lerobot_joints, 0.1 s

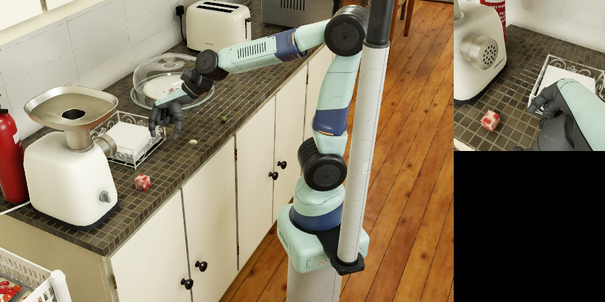R joints -78 -6 -27 116 37 36 -15, 206 400 134, -39 28 -88, 62 79 -2, 33, tips 15 13 124, 15 80 125, 6 44 74, -10 40 66, -21 39 60. Camera -1044 551 894, 81 -21 -55, -27 -96 -3
{"j1.pos": -77.9, "j2.pos": -5.7, "j3.pos": -26.5, "j4.pos": 116.4, "j5.pos": 37.3, "j6.pos": 36.0, "j7.pos": -15.2, "grip.pos": 35, "thumb_x.pos": 15.1, "thumb_y.pos": 13.4, "thumb_z.pos": 124.4, "index_x.pos": 14.8, "index_y.pos": 79.8, "index_z.pos": 125.3, "middle_x.pos": 6.0, "middle_y.pos": 43.7, "middle_z.pos": 74.4, "ring_x.pos": -10.0, "ring_y.pos": 40.4, "ring_z.pos": 65.9, "little_x.pos": -21.5, "little_y.pos": 38.9, "little_z.pos": 59.8}

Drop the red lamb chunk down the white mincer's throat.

{"j1.pos": -80.0, "j2.pos": 1.5, "j3.pos": -26.8, "j4.pos": 114.4, "j5.pos": 50.8, "j6.pos": 34.3, "j7.pos": -26.3, "grip.pos": 34, "thumb_x.pos": 15.2, "thumb_y.pos": 13.7, "thumb_z.pos": 124.1, "index_x.pos": 15.5, "index_y.pos": 80.1, "index_z.pos": 124.9, "middle_x.pos": 6.0, "middle_y.pos": 43.7, "middle_z.pos": 74.5, "ring_x.pos": -10.0, "ring_y.pos": 40.4, "ring_z.pos": 66.0, "little_x.pos": -21.5, "little_y.pos": 38.9, "little_z.pos": 59.7}
